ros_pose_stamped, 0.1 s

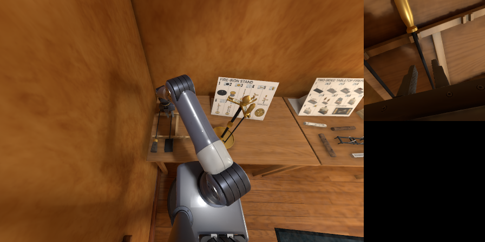R 554 241 65, -14 -17 -97, -3 -98 18, 30. Base. Head 0 57. Camera 11 155 835, 54 0 -84, 0 -100 0
pose: {position: {x: 0.5539, y: 0.2407, z: 0.0652}, orientation: {x: 0.993, y: -0.020, z: -0.071, w: 0.088}}
gripper: {position: 0.0300}
base: {forward: 0.0000, left: 0.0000, turn_left: 0.000}
head: {pan: -0.002, tilt: 1.000}

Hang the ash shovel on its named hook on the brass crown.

pose: {position: {x: 0.5498, y: 0.2376, z: 0.0471}, orientation: {x: 0.993, y: -0.020, z: -0.071, w: 0.087}}
